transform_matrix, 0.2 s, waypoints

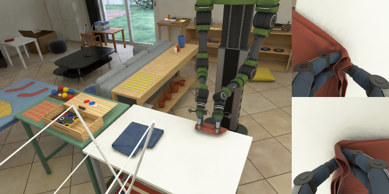R 664 -7 824, 17 4 -98, -96 -22 -18, 0, tips 0 -5 145, 12 10 148, -12 11 148. L 647 114 819, 24 6 -97, 93 25 25, 0, tips 0 7 145, 12 -8 147, -12 -7 148. Base. Camera 1849 412 1852, -69 -50 -52, -54 84 -9
right matrix: 0.224 -0.959 0.174 0.664 -0.975 -0.220 0.040 -0.007 0.000 -0.178 -0.984 0.824; gripper: 0.000; thumb: 0.000 -0.005 0.145; index: 0.012 0.010 0.148; middle: -0.012 0.011 0.148
left matrix: -0.262 0.935 0.240 0.647 0.965 0.255 0.061 0.114 -0.004 0.247 -0.969 0.819; gripper: 0.000; thumb: 0.000 0.007 0.145; index: 0.012 -0.008 0.147; middle: -0.012 -0.007 0.148
base: 0.000 0.000 0.000

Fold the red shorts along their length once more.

right matrix: 0.224 -0.960 0.170 0.667 -0.975 -0.220 0.040 -0.008 -0.001 -0.175 -0.985 0.822; thumb: 0.000 0.026 0.125; index: 0.012 -0.017 0.133; middle: -0.012 -0.015 0.134
left matrix: -0.263 0.935 0.237 0.650 0.965 0.255 0.062 0.114 -0.002 0.245 -0.970 0.818; thumb: 0.000 -0.022 0.126; index: 0.012 0.017 0.134; middle: -0.012 0.020 0.132
base: 0.028 -0.002 0.001
